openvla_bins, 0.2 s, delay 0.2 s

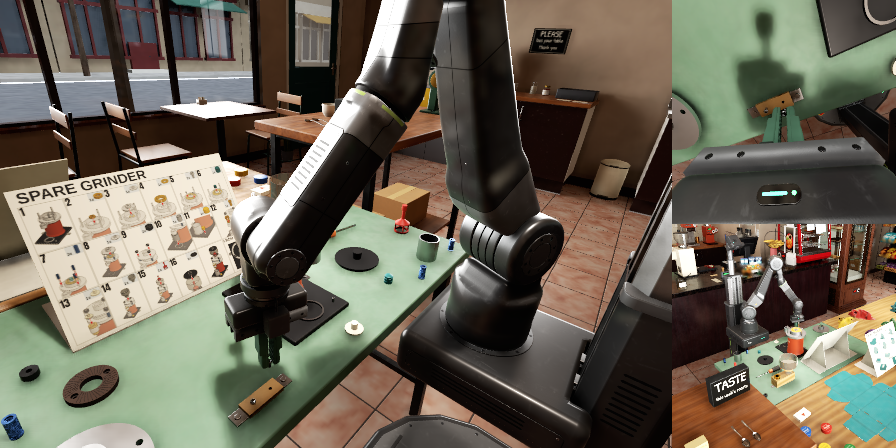R -106 209 576, -5 90 43, 84 -20 50, 7. Base. Camera 515, 5 -90 -43

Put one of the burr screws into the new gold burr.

124 87 137 125 164 146 1 128 128 128
